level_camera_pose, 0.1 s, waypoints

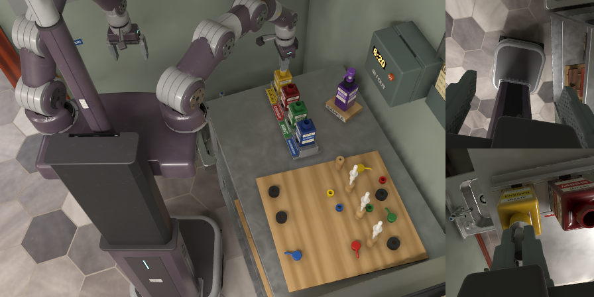R 124 1328 1218, 0 100 0, 25 0 -97, 11. L -409 1175 1158, 0 100 0, 100 0 -3, 94. Base. Camera 1511, -7 84 54, 100 8 0
R531832555500600500525500403011 L398794539500600500600500497094 B500500500

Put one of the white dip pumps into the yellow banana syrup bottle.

R531832555500600500525500403031
